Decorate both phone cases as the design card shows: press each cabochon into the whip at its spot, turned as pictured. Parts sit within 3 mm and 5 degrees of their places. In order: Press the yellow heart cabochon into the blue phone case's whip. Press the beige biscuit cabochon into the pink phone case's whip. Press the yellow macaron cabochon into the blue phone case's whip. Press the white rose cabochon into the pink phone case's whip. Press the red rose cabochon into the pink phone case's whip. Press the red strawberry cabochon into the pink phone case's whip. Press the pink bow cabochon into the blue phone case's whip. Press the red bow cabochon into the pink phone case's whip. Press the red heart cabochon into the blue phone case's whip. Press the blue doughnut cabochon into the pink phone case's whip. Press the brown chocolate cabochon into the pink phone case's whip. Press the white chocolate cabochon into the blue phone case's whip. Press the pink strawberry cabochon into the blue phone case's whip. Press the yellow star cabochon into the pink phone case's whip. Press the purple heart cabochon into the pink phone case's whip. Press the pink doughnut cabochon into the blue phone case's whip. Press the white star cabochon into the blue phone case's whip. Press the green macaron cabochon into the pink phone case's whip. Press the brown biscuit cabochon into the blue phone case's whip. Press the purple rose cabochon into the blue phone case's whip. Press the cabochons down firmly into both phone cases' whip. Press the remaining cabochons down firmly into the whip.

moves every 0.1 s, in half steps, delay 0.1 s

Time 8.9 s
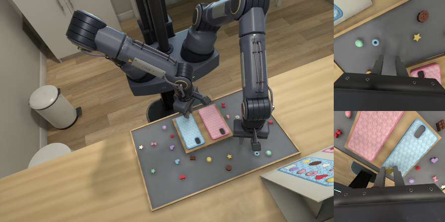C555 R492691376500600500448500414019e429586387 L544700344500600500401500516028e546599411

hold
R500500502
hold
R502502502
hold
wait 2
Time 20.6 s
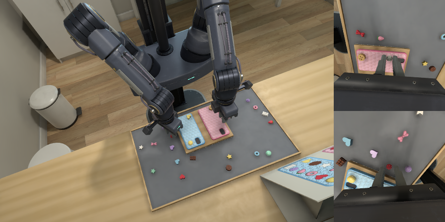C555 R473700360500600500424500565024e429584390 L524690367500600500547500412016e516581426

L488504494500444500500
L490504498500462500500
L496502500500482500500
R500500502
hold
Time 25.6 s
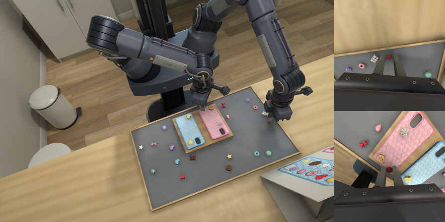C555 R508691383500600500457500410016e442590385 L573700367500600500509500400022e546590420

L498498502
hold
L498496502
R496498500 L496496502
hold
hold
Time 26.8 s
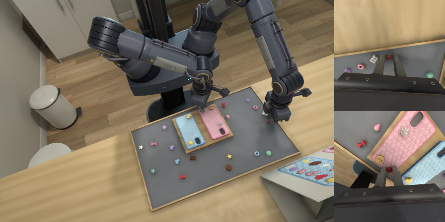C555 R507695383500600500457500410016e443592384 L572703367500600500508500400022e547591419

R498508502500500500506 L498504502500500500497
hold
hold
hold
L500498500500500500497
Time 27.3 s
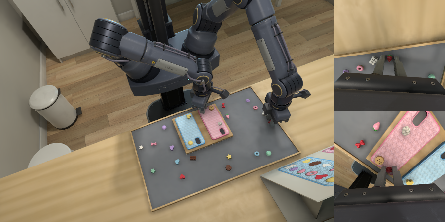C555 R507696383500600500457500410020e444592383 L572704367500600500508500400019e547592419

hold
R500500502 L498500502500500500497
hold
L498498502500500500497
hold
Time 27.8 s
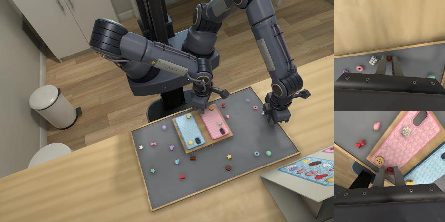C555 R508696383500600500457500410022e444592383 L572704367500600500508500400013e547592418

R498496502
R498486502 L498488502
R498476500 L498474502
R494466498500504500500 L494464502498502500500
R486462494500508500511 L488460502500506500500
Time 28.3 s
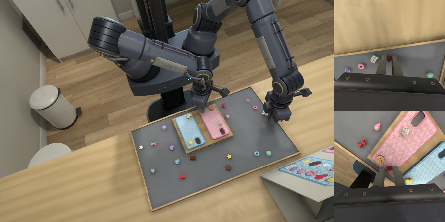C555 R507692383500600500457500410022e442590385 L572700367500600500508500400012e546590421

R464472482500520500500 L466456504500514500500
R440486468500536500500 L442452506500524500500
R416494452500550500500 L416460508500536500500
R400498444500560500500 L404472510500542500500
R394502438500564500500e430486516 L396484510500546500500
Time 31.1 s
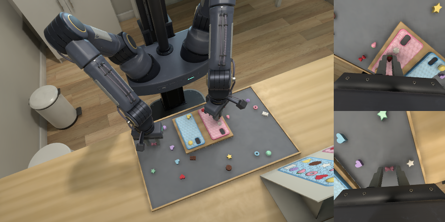C555 R454703352500600500400500501033e414587387 L520695372500600500434500425012e528581426

R500504502500500500497 L500508502500502500506
L500504502
hold
hold
R502498502500500500497
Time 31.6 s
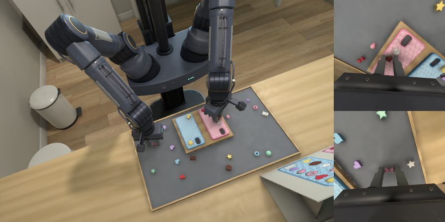C555 R454704352500600500400500501030e414587387 L520697372500600501433500425018e528581425

hold
R500498502500500500497
hold
R500500502500500500497
hold
R500498502 L500496502
R500488502 L500488502
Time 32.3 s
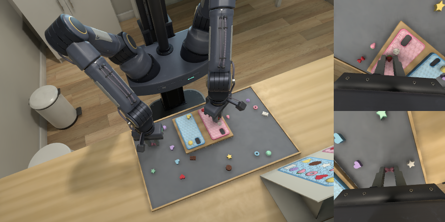C555 R454704352500600500400500501023e414587387 L520696372500600501433500425018e528581425

R502476504 L500476502
R506464504500498500500 L502468504500502500500
R512460504500494500500 L504468508500506500504
R534456504500480500500 L508480518500520500500
R560454508500466500500 L512494530500536500500
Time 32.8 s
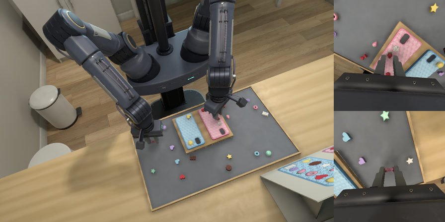C555 R456697352501600500400501498023e413584391 L521690373500600500431500428018e530578430

R584462512500452500500e526506488 L518500542500550500500
R600474514500444500500e538516474 L522500550500558500500
R604486514500440500500e550524466 L524506552500562500500
R604494514498440500500e556528466 L524516552500562500500
R600500514498444500500 L520522550500558500500
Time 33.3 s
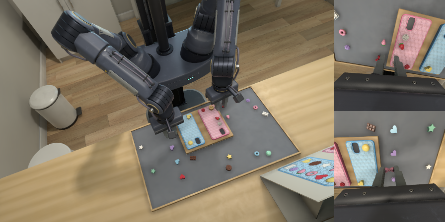C555 R480689355500600501412500452023e424588385 L526691384500600500405500469022e539576438

R586500512500452500500 L516522542500550500500
R562506508500464500500 L512532532500538500500
R540510506500476500500 L508540522500524500500
R518508504 L502528512
L500508504
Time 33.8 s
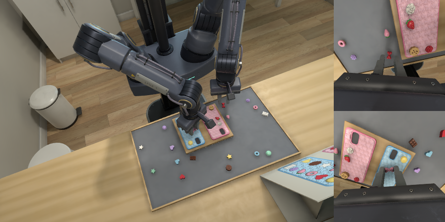C555 R497691357499600501434500425023e434593380 L530700392500600500400500505022e542578436

R498500502500500498500 L500498502500500500500
hold
hold
hold
hold
R498506502 L498508502
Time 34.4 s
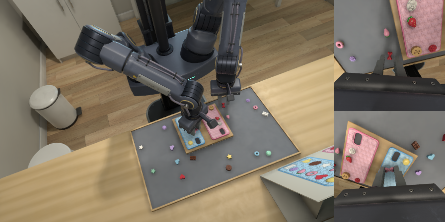C555 R497691357500600501434501425023e434594380 L530700392500600500400500505022e543578436

R498516500 L498516502
R500520500 L500518502500498500500
R500518502 L500514500
R500512502498498500500 L500508502
R498508502498498500506 L498504502500500500497
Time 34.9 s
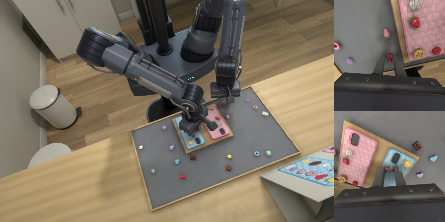C555 R497696357500600501434501425023e435595379 L530704392500600500400500504022e542579433

L498502502
hold
hold
L500498502498500498497
hold
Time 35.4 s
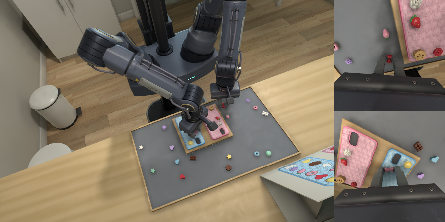C555 R497696357500600500435500424029e435595379 L530704392500600501400500504016e542579433

R500498502 L500498502500500500497
hold
L500500500500500500497
hold
L498498502
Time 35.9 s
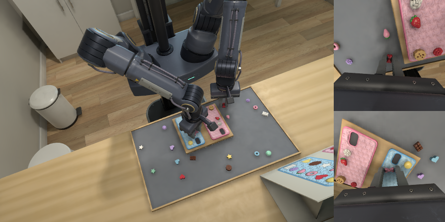C555 R497696357500600500435500424029e435595379 L530704392500600500400500504013e542579433

R500488502 L500488502
R498474500 L500476502
R498464498 L498464498500496500500
R494464490500500500497 L494460490500488500500
R486476470 L488456472500468500500
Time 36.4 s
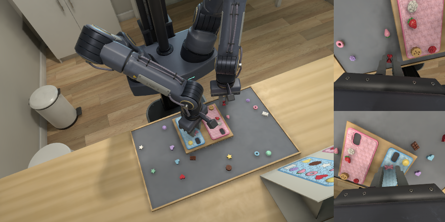C555 R497690356500600500435500424029e433593380 L529698391500600500400500500013e542577437

R476490446 L482452450500446500500
R468500422 L474462428500424500500
R462504408 L468476414500406500500
R460512404500502500500e486542466 L468490410500400500500
R460522404 L468496410500400500500
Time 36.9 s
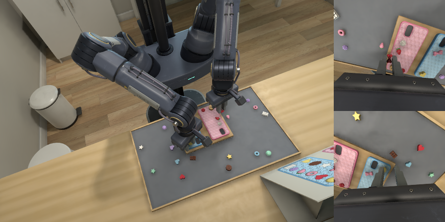C555 R489690335500600501434500425026e429599375 L523690372500600501424500435013e531579430

R462536412 L470500418500408500500
R468546422 L474500428498420500500
R476538444 L482504446498440500500
R486522466 L488510468498462500500
R494508486 L494508488498482500500
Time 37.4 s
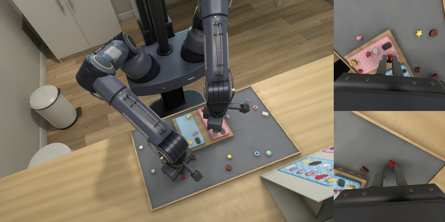C555 R481700317500600501434501425026e429611368 L517691355500600501478501402013e520586419

R498502496
hold
L502498502
L500500502500500500500
R500506502 L500506502
R500514504500498500500 L500514502
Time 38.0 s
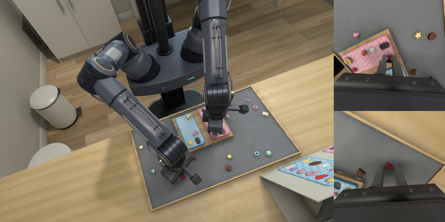C555 R481700316500600500434500425026e429611367 L516692355500600500480500402013e519587418

R500516504 L500520502
R500514502 L500518502
R500508502 L500512502
R500504502500500500497 L500508502500498500506
hold
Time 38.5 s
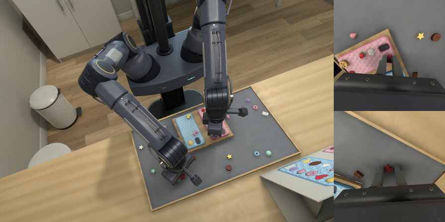C555 R481704317500600501435500424026e430613366 L516696355500600500481500402013e519589416

R500500502
hold
hold
R500498502500500500497
hold
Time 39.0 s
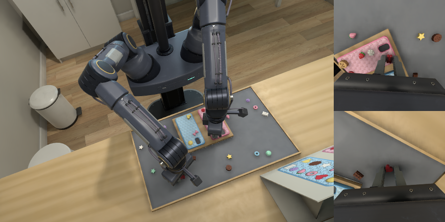C555 R481704317500600501435501424020e430613366 L516696355500600500481500402019e519589416

R500498502498500500497
hold
R500498502500500500497
hold
hold
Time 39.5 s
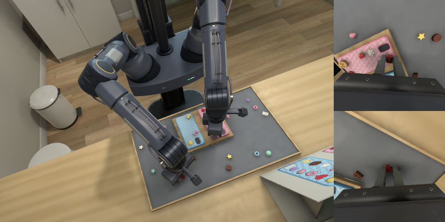C555 R481704316500600500435500424017e430613366 L516696355500600500481500402019e519589416

R500496502
R500486502 L500488502
R500474502 L502476502
R502466502 L504464500500498500500
R502462502 L510462496500492500509
R500474502 L528474486500478500500
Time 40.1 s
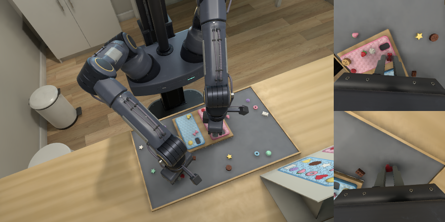C555 R481699316500600500435500424017e429610368 L517691354500600500482500402019e520587419

R500486506 L550490474500460500500
R506472522500498500500 L570502464500444500500
R510450548500492500500 L582506456500434500500
R518460584500486500500e482452530 L588518452498430500500
R524484610500482500500e484456530 L588534454498430500500
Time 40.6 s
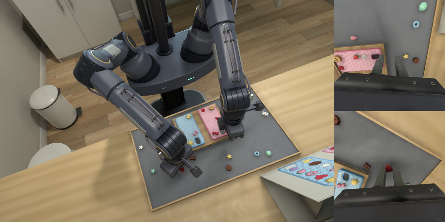C555 R482690323500600500438500422017e427602373 L533690345500600501527501404028e523594411

R526498622500482500500e492458530 L584542456500434500500
R524500614500482500500e498464528 L572536462500444500500
R516504588500486500500 L552528472498458498500
R510508558502490500500 L532518482498472498500
R506506530502496500500 L514508492
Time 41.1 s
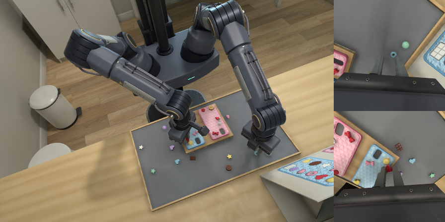C555 R488691350500600500450500414017e426594379 L551699335500600500571500429028e529607402

L506502498500496500500
hold
hold
hold
hold
R500508502 L498506504
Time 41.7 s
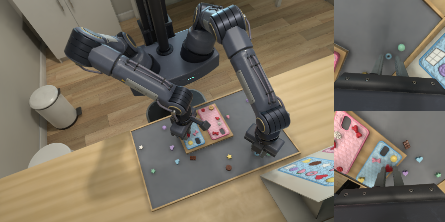C555 R489691352500600500451500413017e426594379 L553700334500600500573500432028e529608401

R500516502500502500500 L498514504
R498518502 L498516504
R498516502 L500514502
R498514502 L500508502
R500510502500500500505 L500504502498500500497
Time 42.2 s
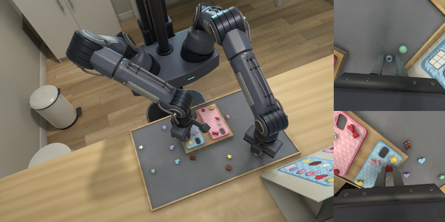C555 R489696352500600501450501413017e427595378 L552704334500600500573500432028e529609400

hold
hold
hold
L498500502500500500497
hold
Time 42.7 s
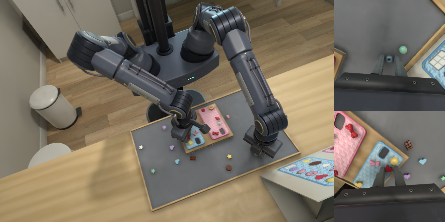C555 R489696352500600501450501413022e427596378 L552704334500600500573500432022e529609401

L500498502500500500497
hold
L500498502500500500497
hold
L500496502
R500488502 L500486502
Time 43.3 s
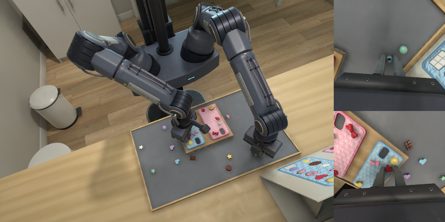C555 R489696352500600501450501413022e427596378 L552704334500600500573500432018e529609401

R500476502 L500476502
R500468500498502500500 L500466502
R500470498500508500506 L500464502
R502480490500520500500 L500474502
R504492482500534500500 L498484502500502500500
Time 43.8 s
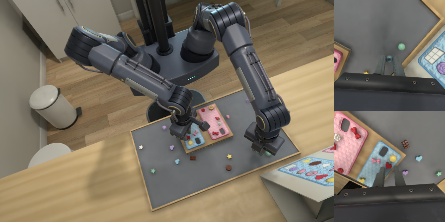C555 R489690351500600500444500417022e427593380 L552697334500600500573500432018e529606402

R506500474500548500500 L494468508500514500500
R508500470500558500500 L486446518500530500500
R508498466500564500500 L474454534500552500500
R508500466500564500500e522514490 L464482548500572500500
R508506464498562500500e522518488 L458498554500586500500
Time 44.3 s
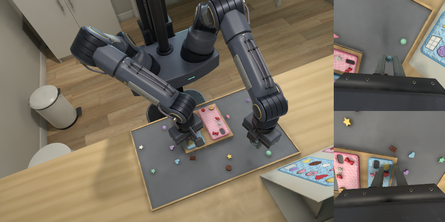C555 R491690342500600501410501456028e432595379 L547689341500600500544500410018e528596409

R508514466498560500500 L456500556502592500500
R508526470500558500500 L454498558502598500500
R506534474500550500500 L456498560500596500500
R504536480498538500500 L454498560500598500500
R504532488498524500500 L454498560500598500500
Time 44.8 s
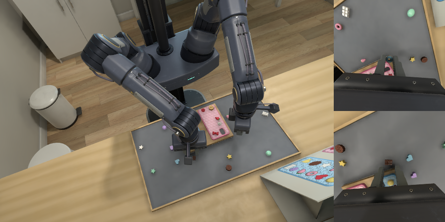C555 R493697335500600500400500502028e438600376 L536689355500600500459500409018e531586420

R502518496500512500500 L456498558502596500500
L454498560502598500500
R498498500 L454498560500598500500
L454500560500596500500
L460502554502586500500
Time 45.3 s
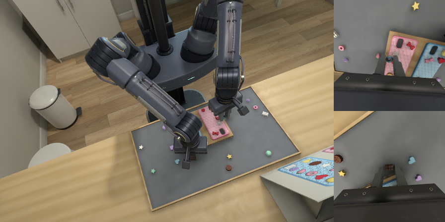C555 R493700334500600500400500507028e439601375 L524689371500600500404500474018e535580430

L464504546502578500500
L474508534500558502500
L482510524500538502500
L492508512500518500500
hold
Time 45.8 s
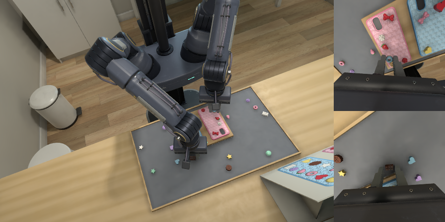C555 R493700334500600500400500507028e439601375 L518691378500600500402500520018e537579432

hold
hold
R500506502 L498508502
R500514502 L498516502
R500518502 L500518502
R500514502 L500516502
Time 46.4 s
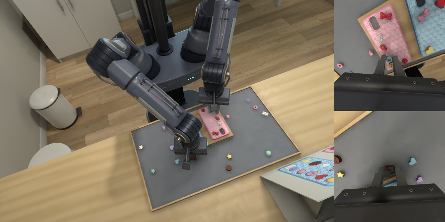C555 R493702334500600500400500507028e440602374 L518694378500600500402500520018e537580430

R500508502 L500512502
R498504502500500500497 L500508502500500500506
L500504502
R500500502
R500498502498500500497
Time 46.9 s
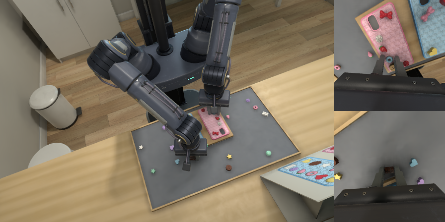C555 R493704334500600501400500507025e440603374 L518696378500600500402500520024e537581429

hold
R500498502500500500497
hold
hold
hold
R500488502 L500488502
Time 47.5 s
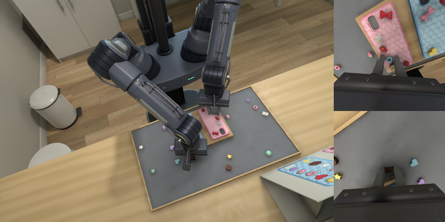C555 R493704334500600500400500507022e440603374 L518696378500600500402500520024e536581429

R500474502 L500476502
R502464504500498498500 L504464502500496500500
R504460510500494500500 L514462502500488500497
R514454528500482500500 L540474500500470500500
R528452548500468500500 L570490500500450500500
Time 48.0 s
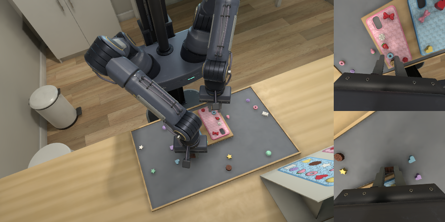C555 R494696335500600500400500504022e439598377 L520689378500600500401500514024e538578434

R540464566500454500500 L596500500500430500500
R548476576500444500500 L616506500500416500500
R550488582500440500500e514494508 L624522500500410500500
R548496582500442500500 L622536500500410498500
R544500576500446500500 L612540500500418498500
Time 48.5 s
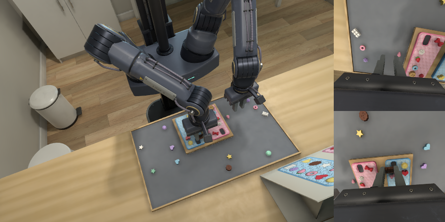C555 R505690353500600500409500459022e442594381 L548692378499600501415500447021e545580433

R538500566500452500500 L600536500498428498500
R528504550500464500500 L574526500498446500500
R518510534500478500500 L548518502500464500500
R508506518502490500500 L522508500500484498500
hold
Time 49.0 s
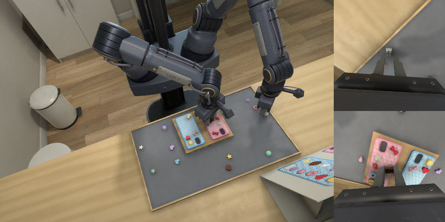C555 R513691366500600500427500431022e446595382 L568700378499600501453500412021e549585428

hold
R498500500 L496498502500500500500
hold
R498508500 L498506502
R498516500 L498514500
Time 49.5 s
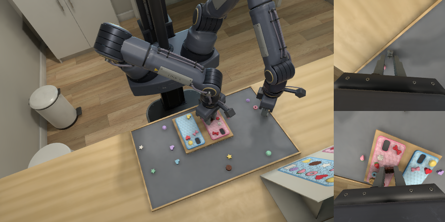C555 R513691367500600501428500431022e446595382 L569700377500600500453500412021e549585428

R498520502 L498516500
R498518502 L498512500
R498512502 L498508502
R498508502498500500506 L498506502500502500497
hold
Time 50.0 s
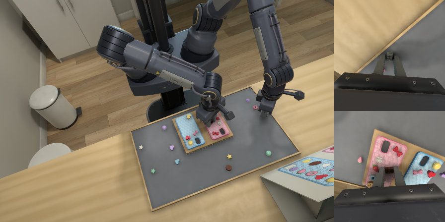C555 R513696367500600501428500431022e448597381 L568704377500600501453500412021e550587426

hold
L498498502498498500497
hold
L500498502500500500497
R498498500
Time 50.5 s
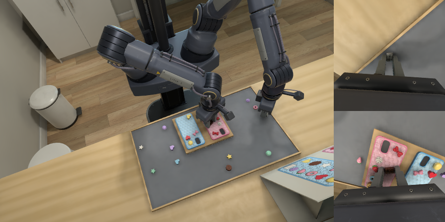C555 R513696367499600500428500431028e448597381 L568704377500600500453500412015e550587426

hold
R498496500 L498496502
R498486502 L498486502
R498476502 L496474502
R494466504 L494466500
